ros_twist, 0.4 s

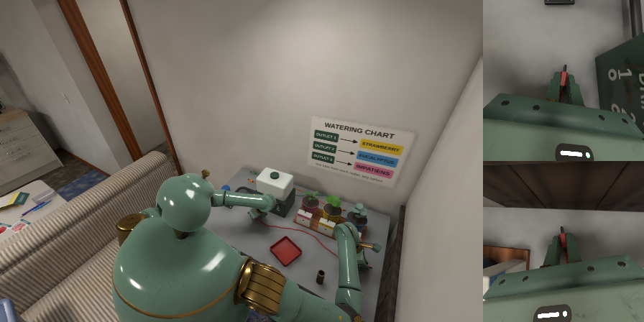R 463 -541 23, 7 -50 -86, -99 -13 -1, 14. L 544 0 23, 23 45 -86, 89 -45 1, 13. Base. Camera -163 -356 954, 71 40 -58, 43 -90 -9

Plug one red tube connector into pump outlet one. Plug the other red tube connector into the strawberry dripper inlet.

right_twist: {linear: {x: 0.006, y: 0.035, z: 0.177}, angular: {x: -0.04, y: -0.20, z: 0.40}}
right_gripper: {position: 0.000}
left_twist: {linear: {x: 0.003, y: -0.002, z: 0.174}, angular: {x: 0.01, y: 0.00, z: -0.38}}
left_gripper: {position: 0.000}
cmd_vel: {linear: {x: 0.000, y: 0.000}, angular: {z: 0.000}}
